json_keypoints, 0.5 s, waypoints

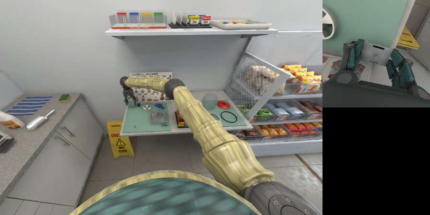R 965 77 70, 3 -1 -100, 24 97 0, 65. Base. Head -14 44. Camera 131 -19 762, 70 -17 -70, -24 -97 0
{"arm": {"points": [960.7, 77.8, 189.8, 954.5, 35.3, 69.8, 974.7, 118.3, 69.8]}, "base": [0.0, 0.0, 0.000], "head": [-0.242, 0.768]}

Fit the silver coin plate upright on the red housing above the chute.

{"arm": {"points": [876.8, 10.7, 216.0, 884.4, -22.4, 95.1, 932.8, 32.7, 105.8]}}
